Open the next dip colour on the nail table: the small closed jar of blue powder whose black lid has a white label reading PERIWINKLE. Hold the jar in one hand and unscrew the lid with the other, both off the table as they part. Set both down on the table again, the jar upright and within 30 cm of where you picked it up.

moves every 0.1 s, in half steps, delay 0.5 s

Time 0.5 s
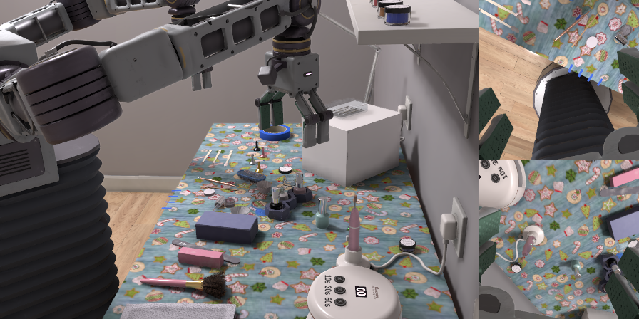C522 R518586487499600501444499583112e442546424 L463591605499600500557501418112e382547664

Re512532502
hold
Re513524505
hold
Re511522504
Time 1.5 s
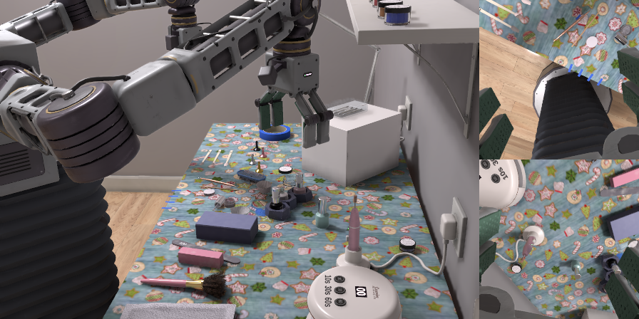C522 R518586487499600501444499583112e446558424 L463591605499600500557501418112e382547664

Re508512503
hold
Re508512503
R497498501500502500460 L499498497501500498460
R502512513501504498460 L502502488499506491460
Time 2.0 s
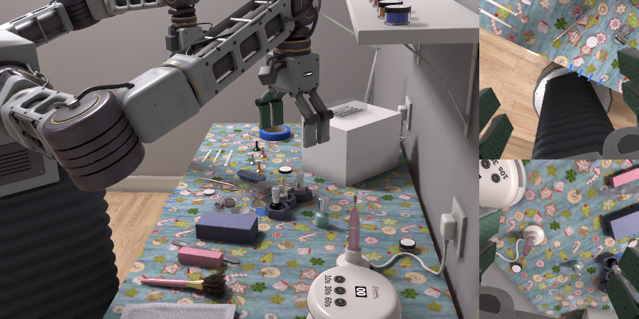C522 R518586487499600501444499583112e447561424 L463591605499600500557501418112e382547664

R508530531501510498460 L504506476498512482460
R515548548500526500463 L507508469498514476460
R521560561500544500500 L510508465497516471500
R523568566500558500500e544532537 L511510464497518471500e499508504
R524572568501566498500e543528539 L509510463497516471500
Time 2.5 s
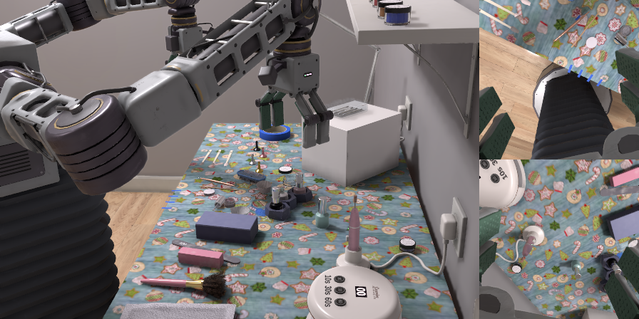C522 R519586488499600501445499583108e448563425 L463592605500600501557500418104e382547664

R533572569501570498500e545534546 L509510463497516471500
R539574563500568500500e547542553 L509510463497518471500
R553570553501566498500e546538557 L511508464497518471500
R564568542501568498500e542540560 L509510463497516473500
R578558526501568498500e539538563 L509510463497516473500
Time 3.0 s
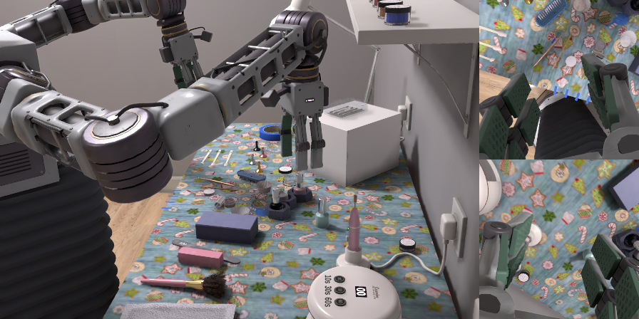C522 R524602502499600500478499598064e456569431 L467595595524597497542487410056e381549666

R587552508501568498500 L509508463497516471500
R592546493501568498500 L509508463497518471500
R591544482499566497500 L509508463497518471500
R586540473499562497500 L508508465497516473500
R578534466499554496500 L508508465497516473500
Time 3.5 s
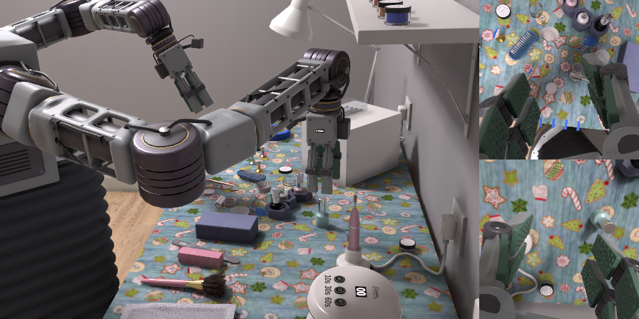C522 R539623517499600500542500591064e467579445 L470599585547588490522477405056e379553668

R568528465499538496500 L508508465499516474500
R557524465501522498500 L506508464499516474500e504526499
R547518470501510498500 L506508466496516475500e502526501
R535512474 L506506472497514478500
R518504485 L502502484499508485500
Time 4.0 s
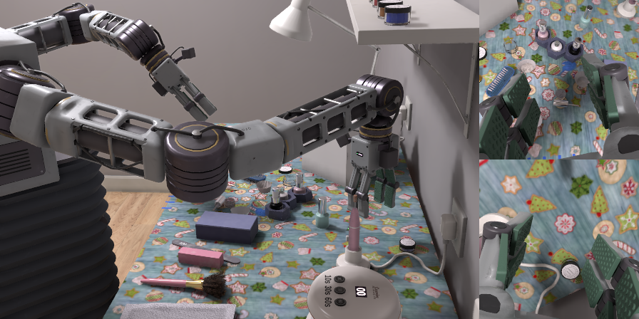C522 R564636514499600500587501550064e476586463 L474602575565573479500472404056e379558670

L498496493
hold
hold
R496496499
hold
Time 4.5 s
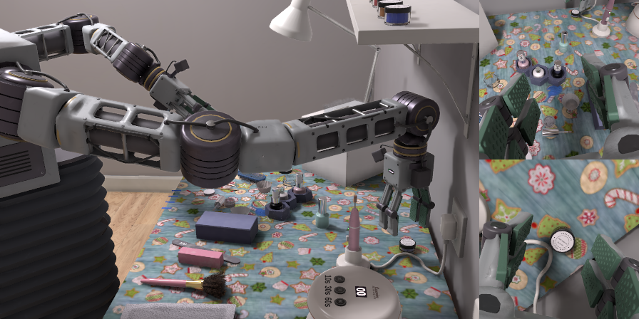C522 R577642507499600500593501536064e481586477 L477605566576557469481473406056e380566670

hold
R494492500 L497496503
hold
R494494500
hold
L497496501
R496496499500500500496
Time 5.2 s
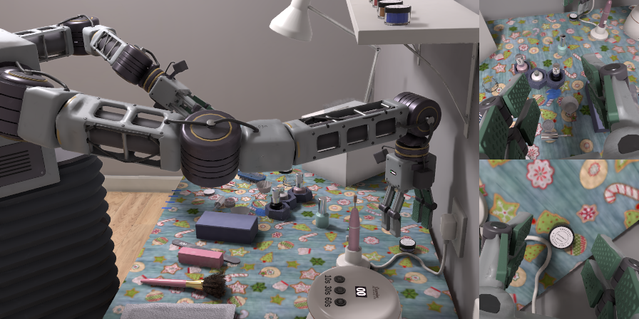C522 R578642506500600500593500537064e481586477 L477605566577556468480474406056e380567670

R500508500
R504522501498500499488
R502532501
R500532500
R499524497
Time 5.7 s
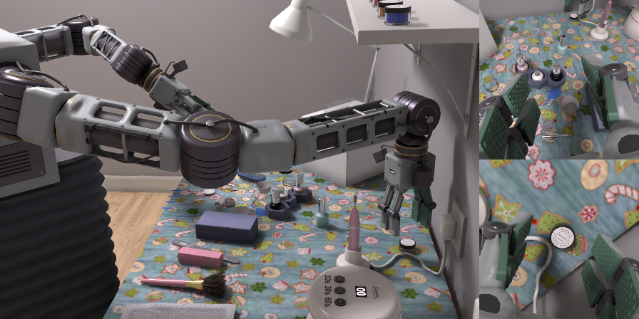C522 R577642506500600500593500537064e480586476 L477604566577556468480474406056e380567670

R496514499
R494506498
hold
hold
R496494501500500500467
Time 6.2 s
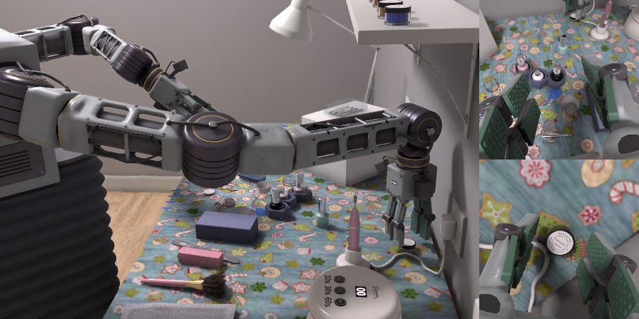C522 R579649506500600499593501537052e481588480 L477604566577556468480474406056e380567670

hold
R496496501
hold
R496496501
hold
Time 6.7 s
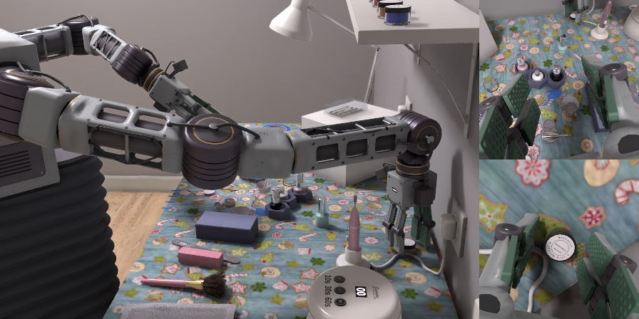C522 R579652506500600500593500537052e481589481 L477604566577556468480474406056e380567670

hold
hold
R490476503 L498500493499502496500
R483456505 L501502485500506489500
R470442506 L502502482498508487500
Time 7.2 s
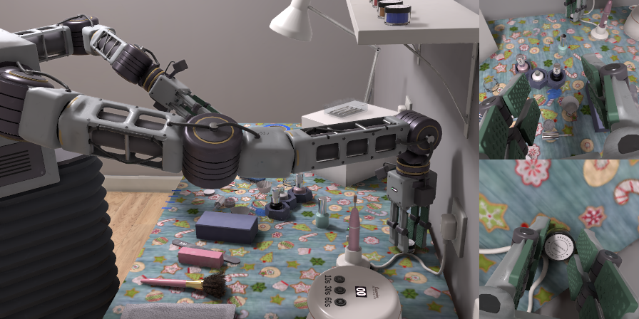C522 R579651506500600500593501537031e481589481 L477604566577556468480474406056e380567670

R459438513502502501500 L502502482499510485500
R448438520502506501500 L502504482499510485500
R439446523502510501500e483490452 L502504482499508485500
R429450526502512501500 L503504480499508485500
R421452531501514503500 L504504478497510484500
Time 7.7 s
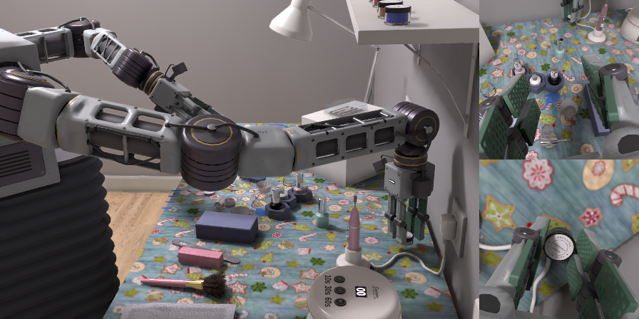C522 R577646507500600499593500537031e480588478 L477605564578552466476474406056e380569670

R413456535501516503500 L504506476497510484500
R411456536499518502500 L504504478498510482500
R409456533501518503500 L504504478500510481500
R409456529501518503500 L504506478500510483500
R410454527502518501500 L504504476498510482500
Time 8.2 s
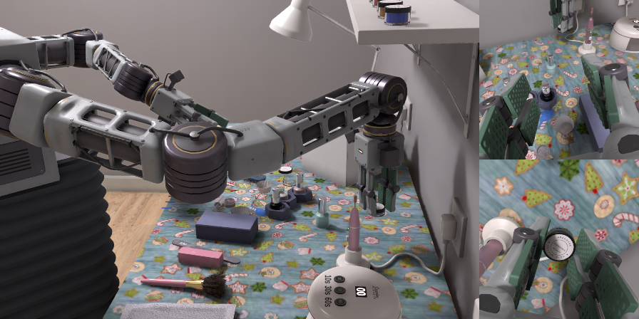C522 R561631512501600500596499529031e475586462 L479607558581540458465478409056e381576669

R408454525501518503500 L506504479498510482500
R407454522501518503500 L504504478498510482500
R407454518501518503500 L504504478498512482500
R409456516501516503500 L504506478498512482500e498542482
R414458516499516502500e491480484 L504506478498510482500
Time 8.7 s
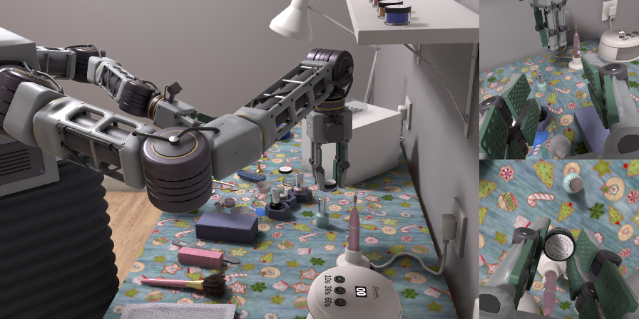C522 R538620521501600500599499513031e470584450 L481609552582527450453484413056e381587666

R421460514499514502500e492482487 L504504478498510482500
R430464511501510503500 L506504479500510483500
R443472510501508503500 L503504480499508485500
R457478508 L502502484498506487500
R470482506 L502502488499506491500
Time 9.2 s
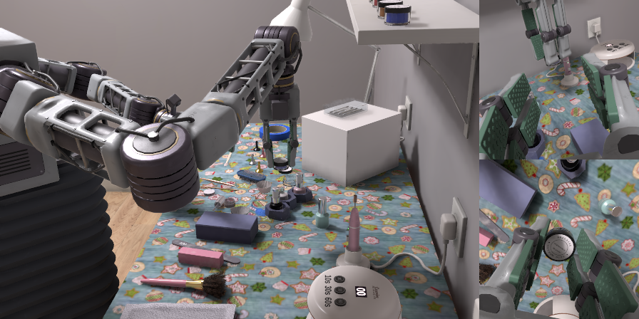C522 R513609525501600500600499497031e465579442 L483611545580513441441491419056e380600662

R484490503
L497496501499500497500
hold
R497496501
hold
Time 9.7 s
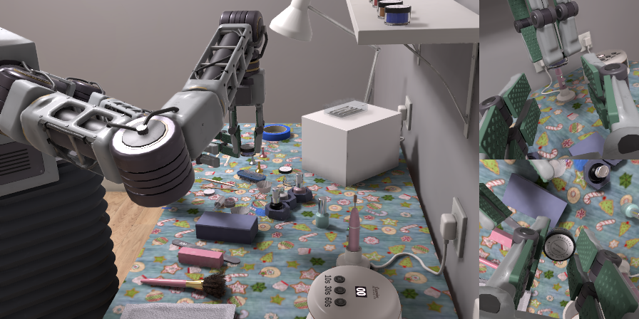C522 R498602528500600500599500490031e463575439 L484613539575501434434499425056e378612656

hold
R497496501 L496498499
hold
hold
hold
L513500488500500500492
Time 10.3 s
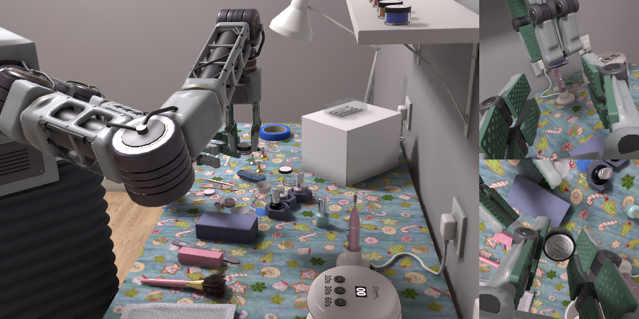C522 R497602528500600500599500490031e463575439 L485613539575500434434500425056e377615655

L530506475
L537506467
L536502466
R497496501 L527498473
L516496485
L506496496
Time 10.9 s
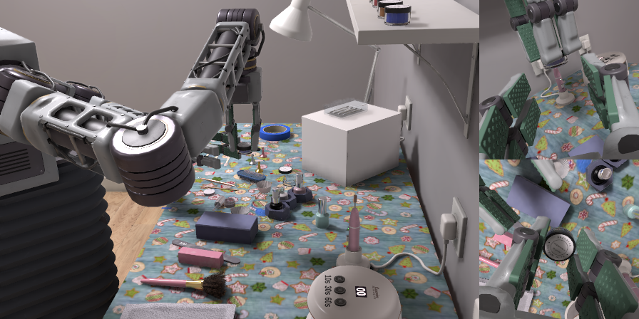C522 R497602528500600500599500490031e463575439 L486614538575500434434500425056e378615653

hold
L497498501
L498498499500500500471
hold
hold
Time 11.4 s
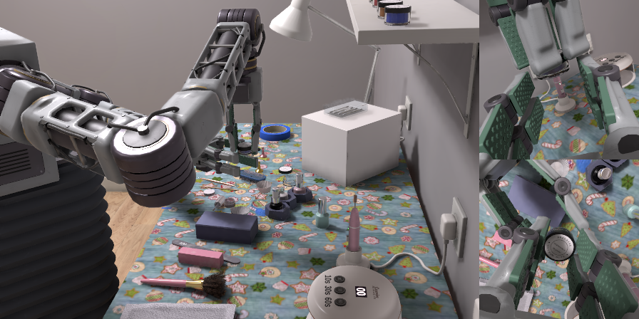C522 R497602528500600500599500490031e463575439 L495615530575500434434500425048e385616644

hold
hold
hold
hold
hold
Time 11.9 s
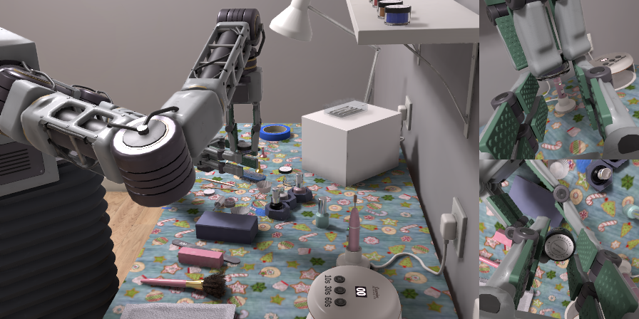C522 R497602528500600500599500490031e463575439 L495615530575500434434500425032e385616643

R497498501501482498500 L497496501500502500500
R497496501501460498500 L497496501500504500500
R497496501500440500500 L496496501500506500500
R497498501498426499500 L496496501500508500500
R498498499498420499500 L497496501500510500500
R498496499500420500500 L496496501500510500500
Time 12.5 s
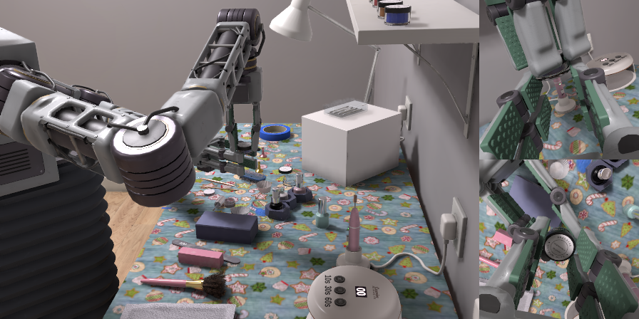C522 R497602528500600500599500490031e463575439 L495615530575500434434500425031e385616643

R498496499500420500500 L496494501500508500500
R496496499498420499500 L496496501501508498500
R497498501499420497500 L497496501499508497500
R497498501500420500500 L497496501498508499500
R498498499500422500500 L496496501500508500500
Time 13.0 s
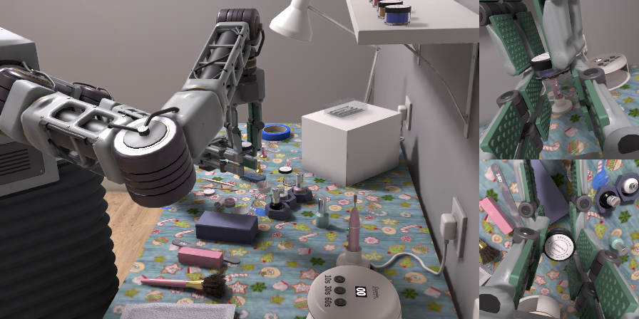C522 R497602528500600500589500546031e463575439 L495615530571500430430500429031e386613645

R498498499500422500500 L497496501501508498500
R497496501498420499500 L496496501501510498500
R497496501498420499500 L496494501500508500500
R497496501500420500500 L496496501500508500500
R498498499500420500500 L496496499501508498500
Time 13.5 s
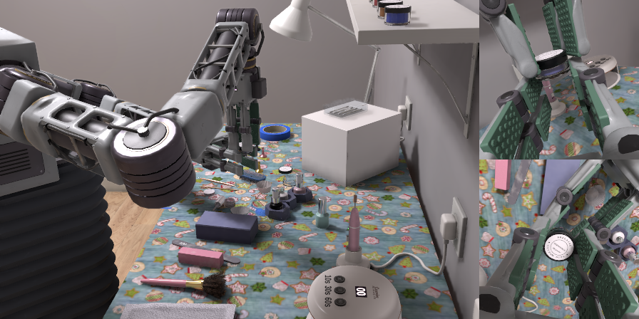C522 R497601528500600500533500594031e463576439 L495615530565500424424500435031e387611646

R498498499498420499500 L496496501501508498500
R497496501498420499500e505498504 L496496501501508498500
R497498501498420499500 L497496501501510498500
R498498499500420500500 L496496501501510498500
R498496499500420500500 L496494501501508498500
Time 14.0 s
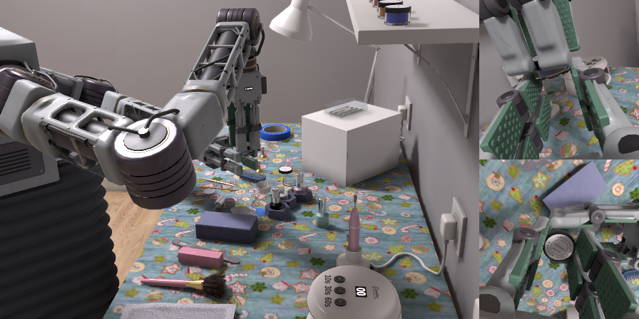C522 R497601528500600500459500591031e463576439 L495615530559501419419499441031e389608646

R498496499498422499500 L496496501501508498500
R497498501498422499500 L496496501501508498500
R497498501498420499500 L497496501500508500500
R498498499498420499500 L496496501500508500500
R498498499498420499500 L496496499501508498500
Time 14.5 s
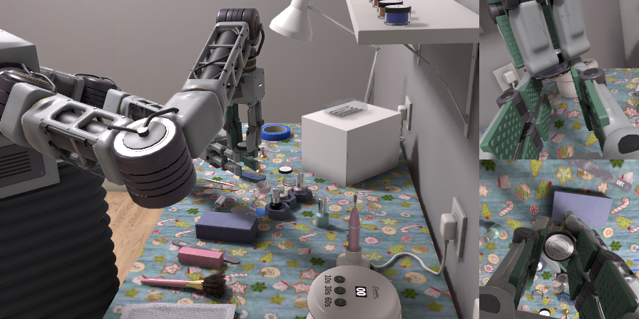C522 R497601528500600501407500538031e463576439 L496615530552500415415500448031e390607646

R498498499498420499500 L496496499501508498500
R498498499500420500500 L496496501501510498500
R497498501500420500500 L496496501501510498500
R500496500498420499500 L496496501500508500500
R499498502498420499500 L496496501500508500500
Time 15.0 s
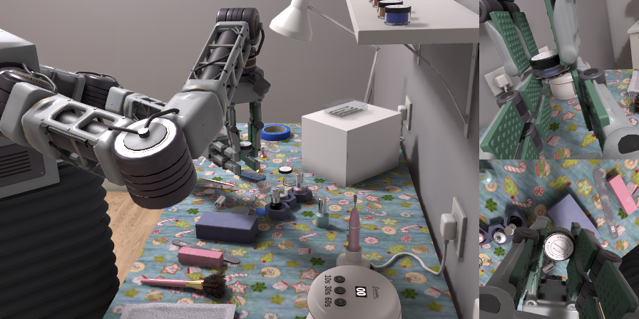C522 R497601528500600500407500464031e463576439 L496615531546500411411499454031e392605645

R498498499501422498500 L496496501501508498500
R498498499501420498500e498496499 L496496499501508498500
R498496499498420499500 L494496498501510498500e506500483
R497496501498420499500 L496496501501510498500
R499500502500420500500 L496500501500508500500
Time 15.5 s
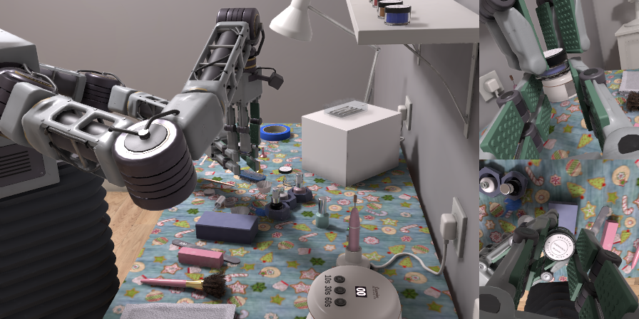C522 R497601528500600500458500409031e463577439 L496615531538500408408499462031e393603644

R500496500501420498500 L496496499500508500500
R498496499499422497500e502496501 L494496498501508498500
R497496501499430497500 L494496500501508498500
R499496502500444500500 L496496501500506500500
R500490500500464500500 L496494499500504500500
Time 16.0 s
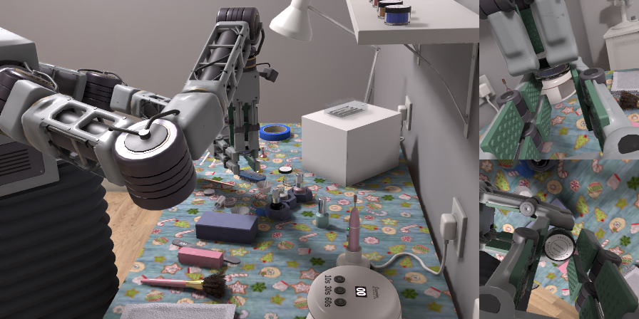C522 R497601528500600500532500405031e463577440 L496615531531500405405500469031e395602641

R498482499
R497480501
R497488501501500498500
R497494501
hold
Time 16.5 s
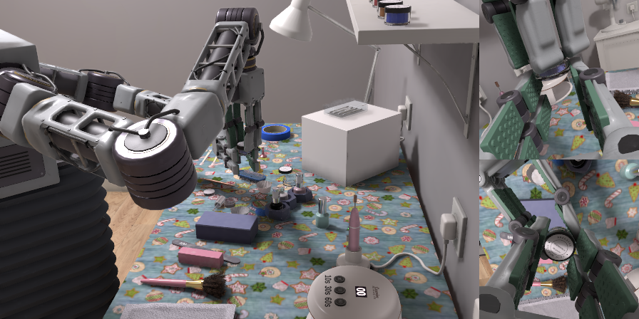C522 R497601528500600500584500446031e463576439 L496615531524500403403500476031e397602639

hold
R500484494
R506474483500502500500
R517484459500514500500
R529502438500530500500
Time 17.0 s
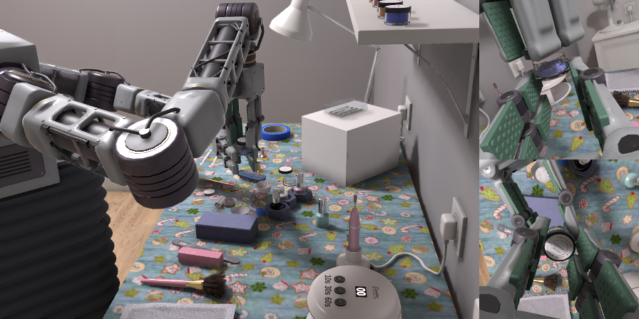C522 R497599528500600500588500452031e464576440 L496615530524500403403500476031e397601639

R537516422500548500500
R538526418500562500500
R536540424500568500500
R531556432498568499500
R523572449498568499500
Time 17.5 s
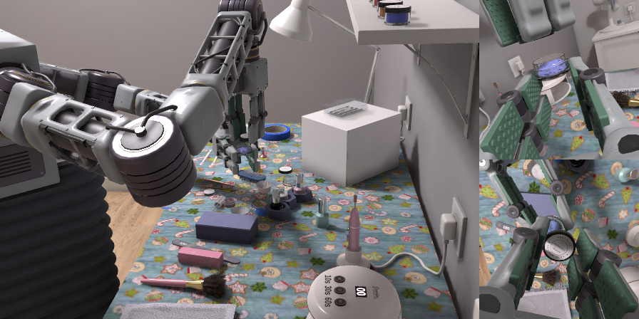C522 R499596524500600500585500448031e462574437 L496615531524500403403500476031e397601639

R515584465501568498500
R507590481501568498500
R500592494501568498500
R496594501500562500500
R495590502500552500500
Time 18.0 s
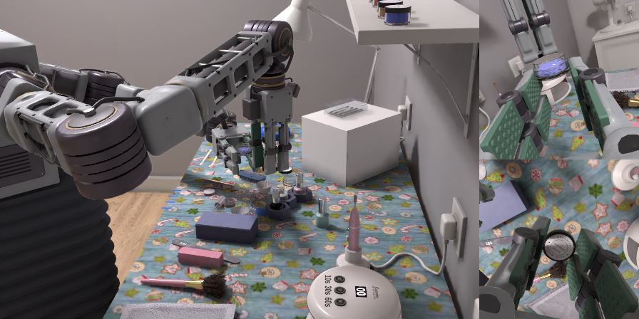C522 R510606503499600500544500410031e448564425 L496615530524500403403500476031e397601639

R497580501501532498500
R497570501501512498500
R496554501
R496542501
R497530501
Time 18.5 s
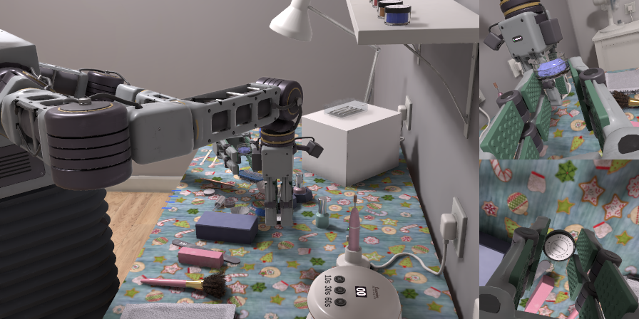C522 R512632498499600500481500402031e446562423 L496615530524500403403500476031e397601639

R497518501
R497508501
R497504501500500500515
hold
hold
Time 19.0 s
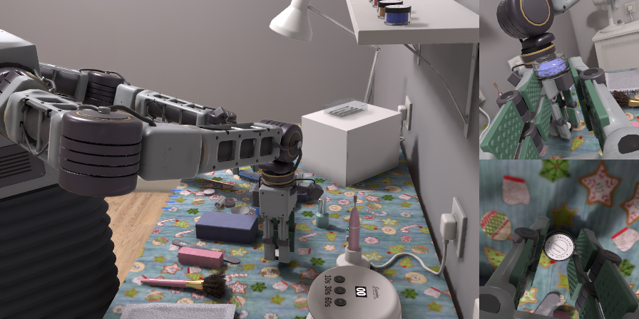C522 R512651498500600500467500406031e448566425 L496615530524500403403500476031e397601639

R498496499
hold
hold
R498476499
R498452499
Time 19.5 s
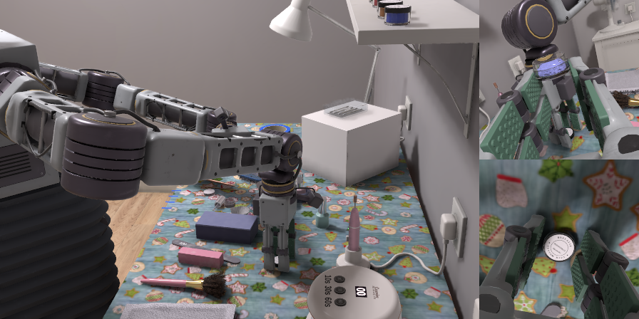C522 R512655498500600500467500405047e449567425 L496615530524500403403500476031e397602639

R497430501
R497414501
R497402501
R498398499
R498396499
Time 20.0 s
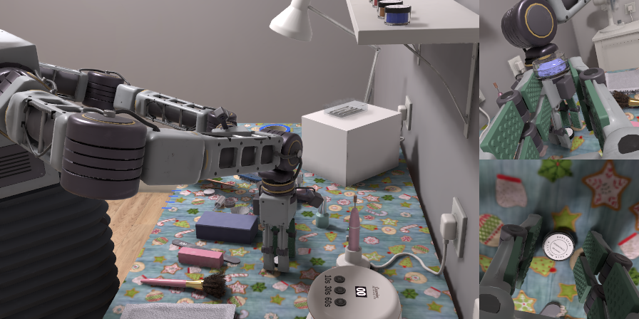C522 R513653498500600500467500405046e449566425 L496615530524500403403500476031e397602639

R497396501
R495398507498500499500
R492400516
R481410536
R470422555
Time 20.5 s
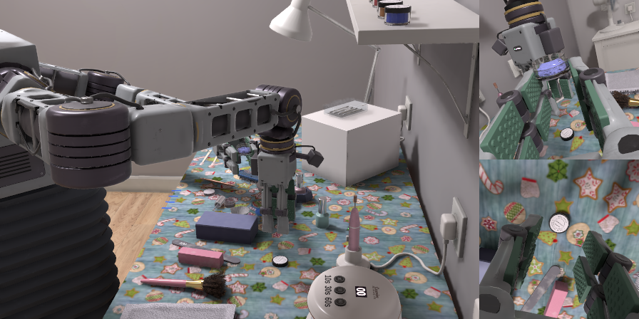C522 R512630498500600500467500405046e445561423 L496615530524500403403500476031e397602639

R460442571e554542540
R454464581e560542547
R456480582
R459492574
R466504560502500501500
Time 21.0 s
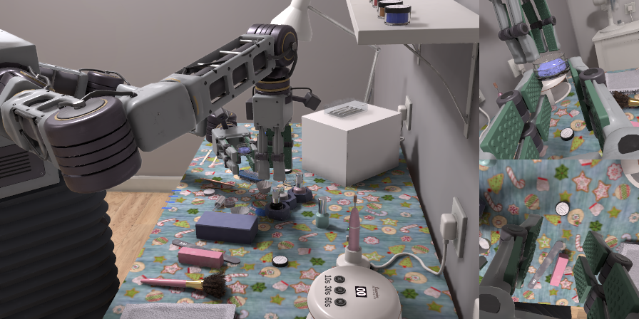C522 R510603502501600500468500405046e448563425 L496615530524500403403500476031e397602639

R474514544
R485522524
R493522508
R496512501
hold
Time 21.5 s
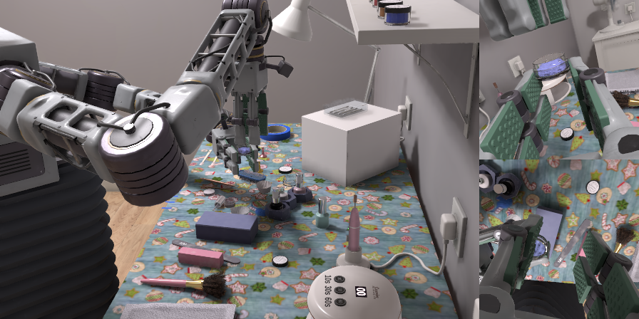C522 R500594522500600499468499405046e461574437 L496615530524500403403500476031e397601639

hold
hold
R497504501
R497510501
R498508499
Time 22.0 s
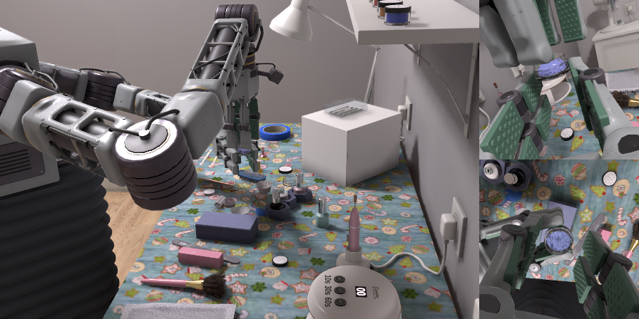C522 R496600528500600500468500405046e463577439 L496615530524500403403500476031e397601639

R498502499
R497500501
R497498501
hold
R498496499500500500473
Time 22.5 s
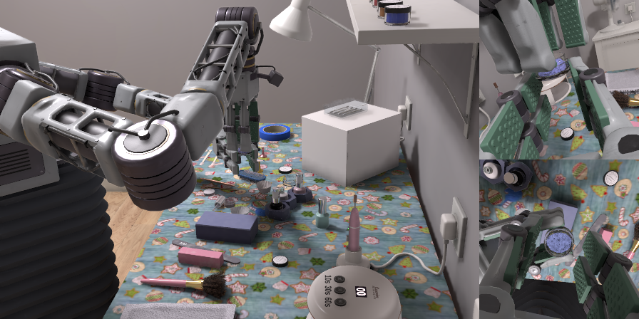C522 R496601528500600500468500405046e463577439 L496615530524500403403500476031e397601639

hold
hold
hold
hold
hold
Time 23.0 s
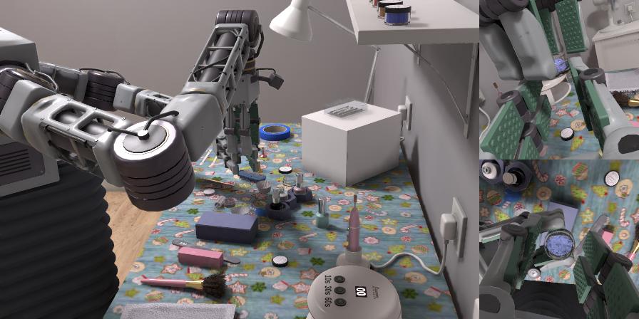C522 R496602528500600500468500405046e463577439 L496615530524500403403500476031e397601639

hold
hold
L497496501501500498519
hold
hold
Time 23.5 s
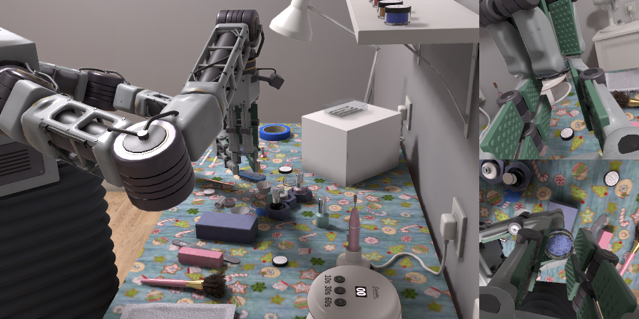C522 R497602528500600500468500405026e463577439 L496615530524500403403500476031e397601639

hold
hold
hold
R503494499 L495498509
R510490495 L492498523
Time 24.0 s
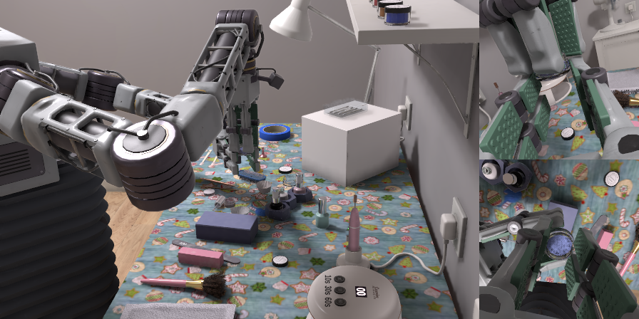C522 R497602528500600500468500405026e463577439 L496615530524500403403500476039e397601639

R526502488500502500500 L488496540
R546528478500506500500 L485496554
R559552470500508500500 L484496558
R565566468499510497500 L486496552
R562574469499512497500 L488496545
